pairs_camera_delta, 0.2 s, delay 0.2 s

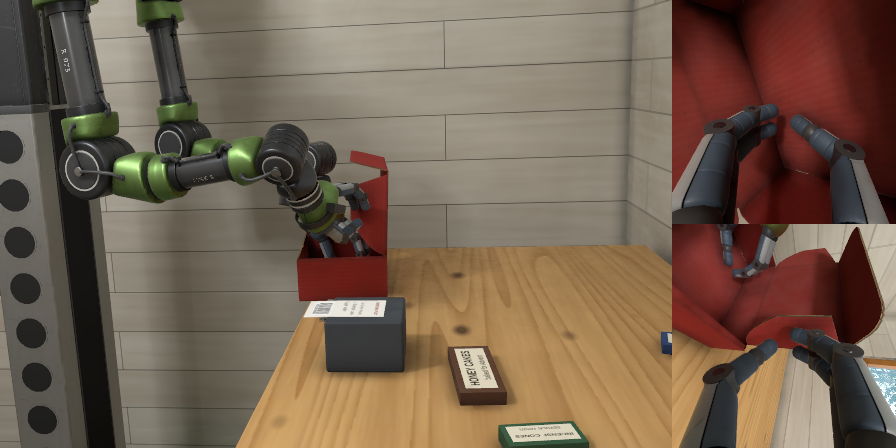R 37 -17 1334, 57 10 81, 12 -99 3, 14, tips 0 -16 145, 12 15 147, -12 16 147. L 42 83 1536, 59 79 -19, -62 59 52, 13, tips 0 16 146, 12 -15 146, -12 -14 146. Base. Camera 1187, -4 -98 -19

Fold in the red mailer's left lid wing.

R: position x=-26 y=+4 z=-25 rotation rx=-5.0 ry=+2.6 rz=+7.4 grip=-1 thumb thumb_x=+0 thumb_y=+0 thumb_z=+0 index index_x=+0 index_y=+0 index_z=+0 middle middle_x=+0 middle_y=-2 middle_z=-1 | L: position x=-14 y=-43 z=-1 rotation rx=+0.3 ry=-0.1 rz=+0.7 grip=+26 thumb thumb_x=+0 thumb_y=+25 thumb_z=+4 index index_x=+0 index_y=+0 index_z=+0 middle middle_x=+0 middle_y=+0 middle_z=+0 | base forward=+0 left=+0 turn_left=+0.0
